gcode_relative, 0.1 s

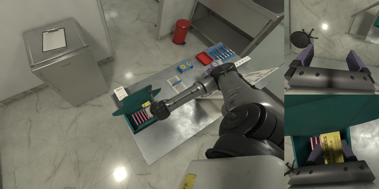R 344 -328 133, 49 -20 -85, -37 -93 0, 54. L 320 452 507, 23 -14 -96, -31 -95 6, 94. Base. Head -54 62. Camera 198 -52 874, 28 -38 -88, -81 -59 0

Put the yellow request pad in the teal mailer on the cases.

T1 G91 G1 X5.8 Y14.1 Z-1.2 A0.1 B-0.2 C-0.7 S43.6
